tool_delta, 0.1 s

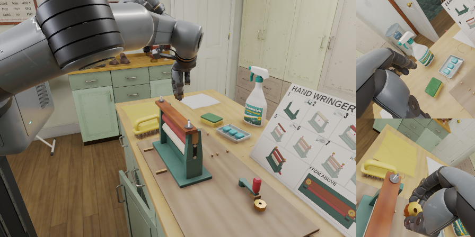R -3 257 756, 0 100 0, -12 0 99, 22, tips 17 26 123, 25 65 124, 6 65 124, -14 43 56. L -15 135 942, 0 100 0, -98 0 -18, 96, tips 17 13 122, 29 -106 123, 6 -107 125, -18 -107 121. Base. Camera 503, -1 42 91, 100 2 0

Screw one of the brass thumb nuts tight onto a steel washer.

R534538492499500507485t503526492i499487496m500487494r500500500 L500500500 B500500500
